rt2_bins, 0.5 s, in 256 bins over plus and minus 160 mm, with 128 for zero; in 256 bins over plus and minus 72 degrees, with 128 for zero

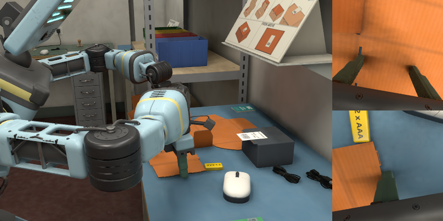R 553 -228 13, 9 -5 -99, -4 -100 5, 0. L 598 100 16, 9 -1 -100, -6 -100 0, 89. Base. Camera 291 -1000 474, 26 91 -32, 96 -28 -3

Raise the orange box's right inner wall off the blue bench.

0 128 133 150 128 128 128 255 128 128 128 128 128 128 47 128 128 128
